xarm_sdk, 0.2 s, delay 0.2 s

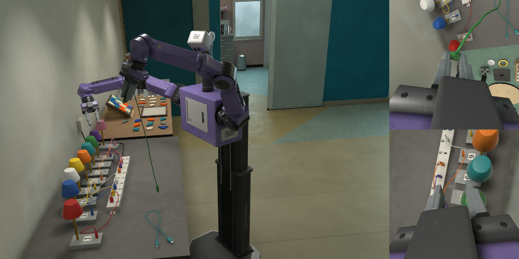R 527 -466 1117, 6 64 -77, 99 -15 -5, 40. L 551 152 1407, 31 -26 -92, -45 81 -38, 16. Base. Camera 1033 1407 1757, -50 -79 -36, -84 55 -4
right.set_servo_cartesian([527.4, -465.7, 1116.9, -176.1, -39.9, 78.7])
right.set_gripper_position(362)
left.set_servo_cartesian([550.9, 151.6, 1406.5, -157.4, 7.4, -147.5])
left.set_gripper_position(142)
base.move(0.0, 0.0, 0.0)

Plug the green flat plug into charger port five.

right.set_servo_cartesian([526.9, -466.8, 1117.0, -176.1, -39.9, 78.7])
left.set_servo_cartesian([551.3, 150.4, 1407.0, -157.4, 7.4, -147.5])
left.set_gripper_position(1)
base.move(0.0, 0.0, -6.7)
